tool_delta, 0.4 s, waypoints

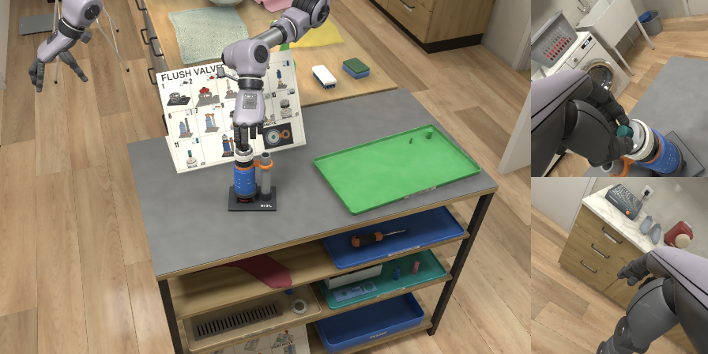R -545 758 1180, 0 100 0, -95 0 -32, 96, tips 15 -12 123, 26 105 124, 5 106 125, -16 106 122, -40 102 103. L -59 854 1045, 0 100 -3, 10 3 100, 11, tips 15 -33 124, 22 -62 125, 5 -58 125, -12 -43 56, -28 -41 51. Base. Camera 1916, 0 68 73, 100 0 0

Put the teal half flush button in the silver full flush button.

R500500500t500500500i500500500r500500500 L500500500500500500505t500501500i500497500m500497500r500500500l500500500 B500500500
